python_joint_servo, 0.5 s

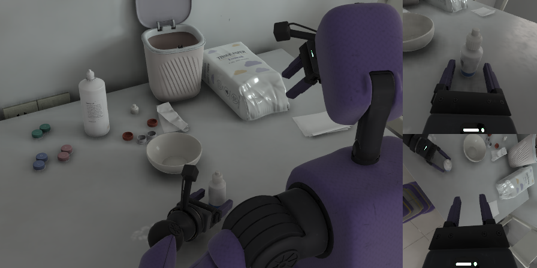R joints 99 41 -43 124 -91 104 3, 358 -78 288, 49 34 -80, 86 -33 39, 35. L joints 17 47 -32 111 99 -25 122, 388 63 35, 52 -82 -24, -85 -53 -1, 54. Torso joints 240. Camera -421 502 866, 72 -37 -59, -46 -89 0
right.servo_j([1.723, 0.723, -0.747, 2.159, -1.594, 1.807, 0.055])
right.gripper.move(0.035)
left.servo_j([0.301, 0.819, -0.561, 1.938, 1.723, -0.432, 2.121])
left.gripper.move(0.054)
torso.move(0.240)

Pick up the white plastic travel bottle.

right.servo_j([1.721, 0.724, -0.747, 2.160, -1.593, 1.806, 0.054])
left.servo_j([0.357, 0.777, -0.613, 1.904, 1.653, -0.422, 2.179])
